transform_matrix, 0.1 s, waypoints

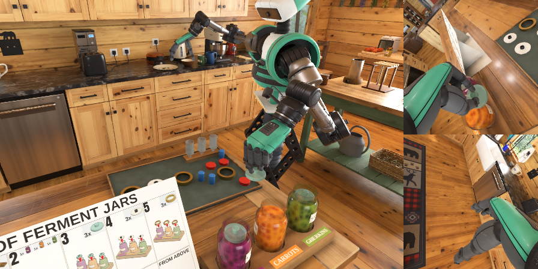R 433 -215 1273, -1 0 -100, 100 -7 0, 96, tips 15 -12 123, 21 106 124, 4 106 125, -13 107 122, -28 104 102. L 211 647 1158, 0 -1 -100, -90 -44 0, 6, tips 15 -31 124, 16 -58 125, 7 -45 63, -10 -43 56, -22 -42 51. Base. Camera 371 1212 1547, -3 -89 -46, -100 3 1
right matrix: 0.073 0.997 -0.005 0.433 0.997 -0.073 -0.003 -0.215 -0.004 -0.005 -1.000 1.273; gripper: 0.096; thumb: 0.015 -0.012 0.123; index: 0.021 0.106 0.124; middle: 0.004 0.106 0.125; ring: -0.013 0.107 0.122; little: -0.028 0.104 0.102
left matrix: 0.442 -0.897 0.003 0.211 -0.897 -0.442 -0.006 0.647 0.007 0.000 -1.000 1.158; gripper: 0.006; thumb: 0.015 -0.031 0.124; index: 0.016 -0.058 0.125; middle: 0.007 -0.045 0.063; ring: -0.010 -0.043 0.056; little: -0.022 -0.042 0.051
base: 0.000 0.000 0.000

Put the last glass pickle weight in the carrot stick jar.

right matrix: 0.069 0.998 -0.003 0.433 0.998 -0.069 -0.002 -0.215 -0.003 -0.003 -1.000 1.273
left matrix: 0.500 -0.866 0.001 0.195 -0.866 -0.500 -0.003 0.670 0.004 0.000 -1.000 1.152; gripper: 0.000; thumb: 0.017 -0.045 0.120; index: 0.018 -0.044 0.121; middle: 0.006 -0.045 0.063; little: -0.021 -0.041 0.052
base: 0.000 0.000 0.001
